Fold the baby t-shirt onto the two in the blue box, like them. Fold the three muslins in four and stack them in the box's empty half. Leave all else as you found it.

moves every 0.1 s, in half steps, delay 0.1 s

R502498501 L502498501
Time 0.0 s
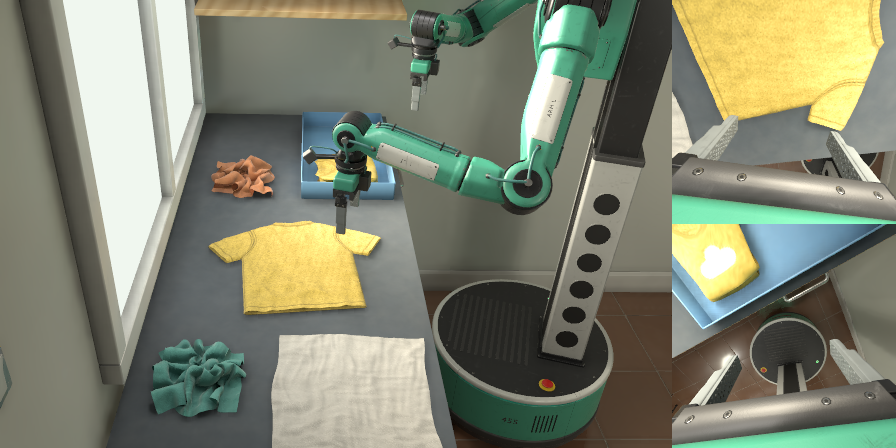C534 R565697704499600500526500596110e610667783 L514715578499600500527500596110e603676551

B500503502
B499511506
L503498499 B498522511
R502498494 B497533517
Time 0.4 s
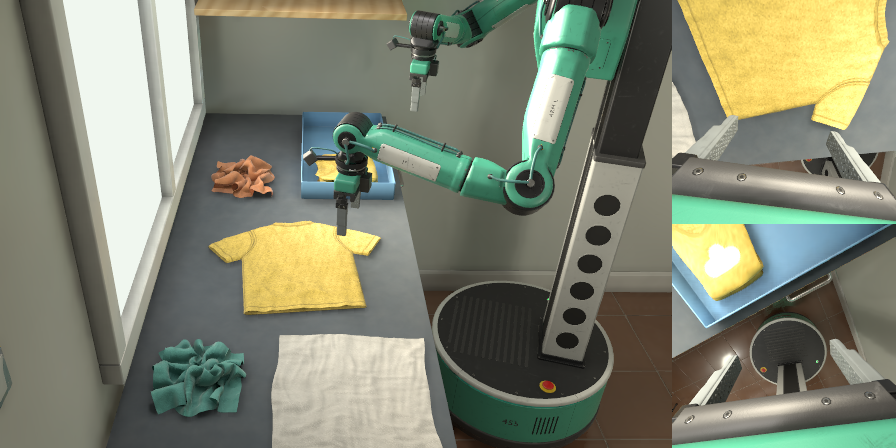C534 R564697701500600499525501597110e609667780 L515715574499600500526500597110e603676548

B497543522
B496551526
B495557529
B494562532
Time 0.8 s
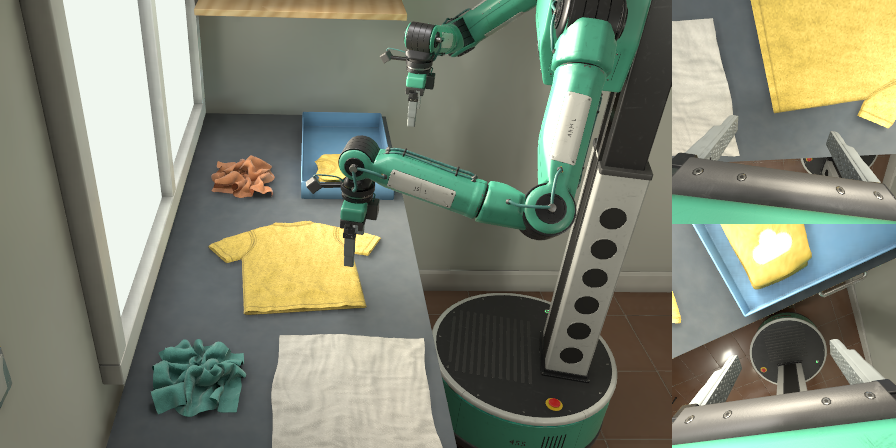C534 R558697674500600500519500598110e599667759 L518715543499600500519500598110e608675527

B494564534
B493565534
B494564533
B494561532
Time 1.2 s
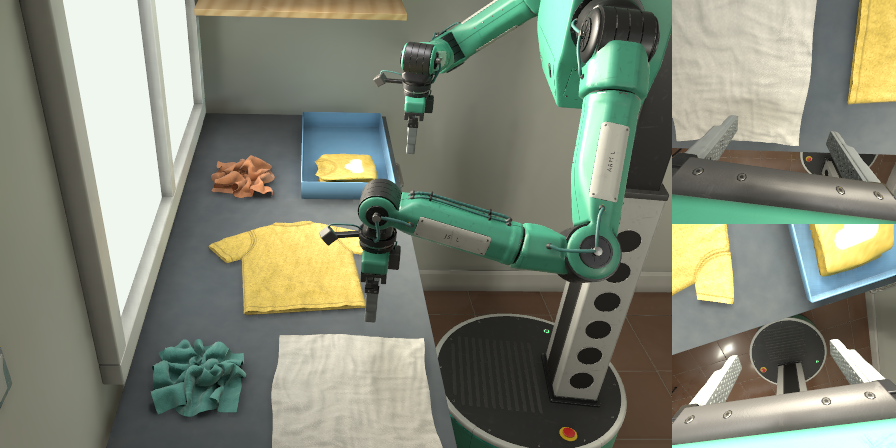C534 R554697635500600500509500600110e586667725 L527715501499600500509500600110e618675495

B495555529
B496548525
B497539521
B497530516
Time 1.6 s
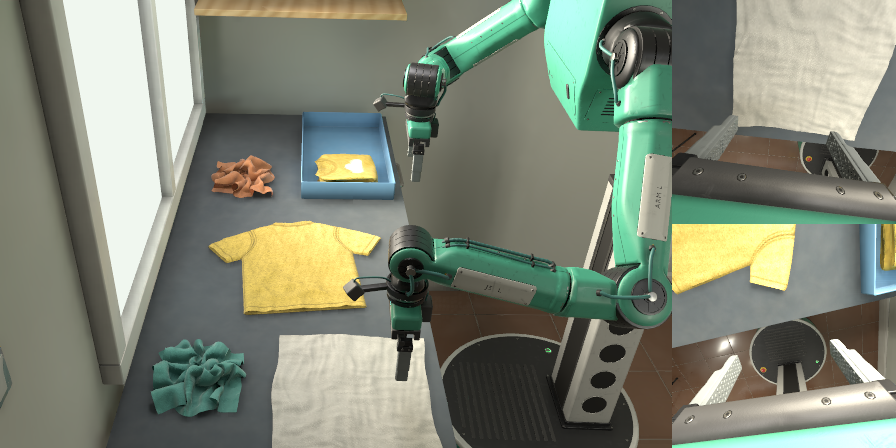C534 R553697603500600500500500600110e577667694 L537715467499600501501500600110e629676468

B498519510
B500508504
hold
hold
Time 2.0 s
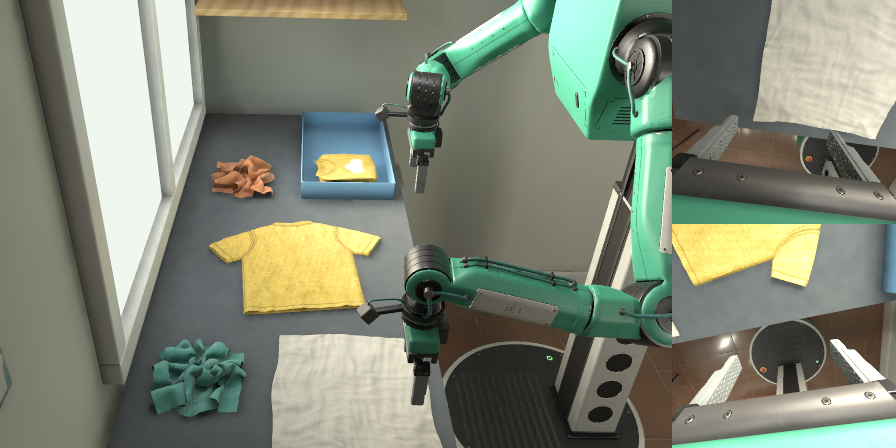C534 R553697594500600500498500600110e574667682 L541715458499600500498500600110e634676458

hold
hold
hold
hold
